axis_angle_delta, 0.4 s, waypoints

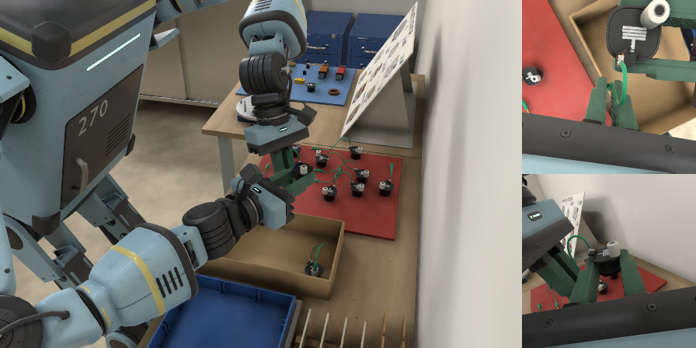R 504 -21 183, 51 86 0, 86 -51 1, 25. L 467 13 140, 25 -20 -95, -63 -78 0, 8. Base. Camera 644 -654 667, -26 76 -60, 95 30 -4

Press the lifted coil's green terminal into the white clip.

right gripper: 0.1
left position: -0.1 -0.1 0.9; rotation: -0.55 -0.51 0.66 1.5; gripper: 0.0
